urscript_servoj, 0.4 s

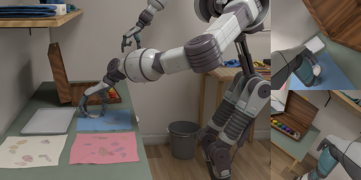R joints 10 124 -31 123 35 -9 81, 519 -528 210, -1 0 -100, 100 9 -1, 62, tips 21 2 153, 21 114 155, 8 55 93. L joints 82 49 -86 98 33 -53 63, 764 203 26, 3 0 -100, -100 8 -3, 56, tips 21 -20 153, 30 -96 154, 6 -96 155. Torso joints 499. Base. Camera 712 1601 553, -10 -95 -29, -99 11 0
servoj([0.1830, 2.1669, -0.5452, 2.1407, 0.6049, -0.1502, 1.4107]) # right
rq_move(122) # right
set_thumb([0.021, 0.002, 0.153]) # right
set_index([0.021, 0.114, 0.155]) # right
set_middle([0.008, 0.055, 0.093]) # right
servoj([1.4276, 0.8499, -1.4955, 1.7188, 0.5840, -0.9249, 1.0961]) # left
rq_move(135) # left
set_thumb([0.021, -0.020, 0.153]) # left
set_index([0.030, -0.096, 0.154]) # left
set_middle([0.006, -0.096, 0.155]) # left
set_torso([0.499])
set_base([0.000, 0.000, 0.0000])

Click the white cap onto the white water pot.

servoj([0.1802, 2.1673, -0.5428, 2.1395, 0.6059, -0.1497, 1.4109]) # right
set_thumb([0.021, 0.001, 0.153]) # right
servoj([1.4183, 0.8419, -1.4974, 1.7059, 0.5713, -0.9226, 1.0963]) # left
set_thumb([0.021, -0.019, 0.153]) # left
set_middle([0.006, -0.096, 0.154]) # left
set_base([0.000, 0.000, -0.0001])
